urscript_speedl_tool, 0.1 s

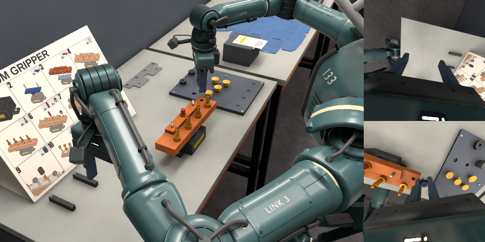R 60 600 976, 0 100 1, -9 0 100, 17. L -136 528 518, -2 100 -1, -88 -1 48, 76. Base. Camera 699, 0 60 80, 100 0 0

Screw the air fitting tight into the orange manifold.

speedl(in_tool([0.021, -0.070, -0.009, 0.03, 0.01, -0.83]), a=5) # right
rq_move(255) # right
speedl(in_tool([0.000, 0.000, 0.000, 0.00, 0.00, 0.00]), a=5) # left
rq_move(79) # left
set_base([0.000, 0.000, 0.00])
